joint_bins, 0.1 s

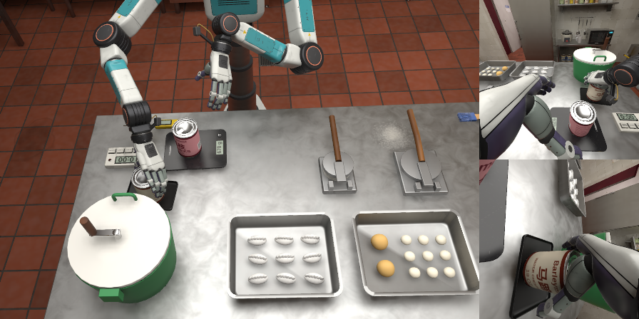R joints 63 42 -70 71 55 -45 -21, 687 -281 77, 28 -38 -88, 71 70 -7, 93, tips 16 -18 117, 21 112 114, 4 115 117, -12 119 111, -30 119 84. L joints 48 12 -57 124 12 -101 101, 461 -98 233, 21 -55 -81, -94 -35 0, 93, tips 15 21 116, 21 -116 112, 4 -117 116, -12 -117 113, -29 -112 90. Torso joints 523. Camera 1419 69 1200, -58 -4 -81, 0 100 -5

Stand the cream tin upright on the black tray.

129 129 128 130 128 126 129 255 128 128 128 128 128 128 128 128 128 128 127 129 128 128 128 128 128 128 128 128 128 128 255 128 128 128 128 128 128 128 128 128 128 128 128 128 128 128 128
